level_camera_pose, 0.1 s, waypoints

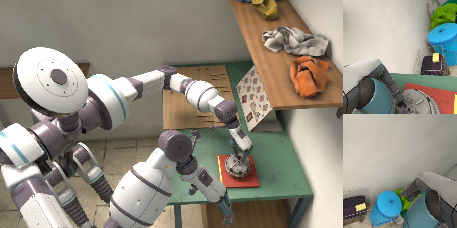R 84 892 507, 0 100 0, 75 0 -66, 119, tips 21 -14 152, 30 130 154, 6 130 155. L 285 1219 949, 3 100 1, -71 1 70, 4, tips 22 -40 153, 24 -74 155, 9 -55 83. Base. Camera 1351, -3 69 72, 100 4 0
R521723377500600500575500434119t500500500i500500500m500500500 L571805487503600501429501570004t500500500i500500500m500500500 B500500500

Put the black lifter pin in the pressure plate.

L571806487503600500429502570001t501495499i501505499m500501501
